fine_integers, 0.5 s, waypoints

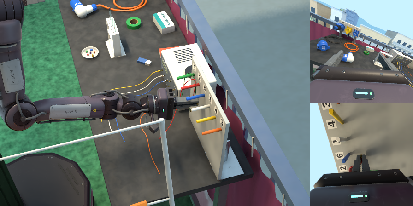R 523 -478 1031, 89 -45 -4, -1 6 -100, 5. L 377 397 997, 96 -26 -7, -23 -93 29, 110. Base. Camera -139 -1261 2186, 36 55 -75, 83 -56 -2
52276,-47841,103112,-9284,15944,-14900,488,37713,39654,99661,20586,267,18406,11000,0,0,0

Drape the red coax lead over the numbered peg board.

51141,-51905,101005,-4842,17464,-14514,0,37747,39710,99629,20589,265,18401,11000,16,14,2
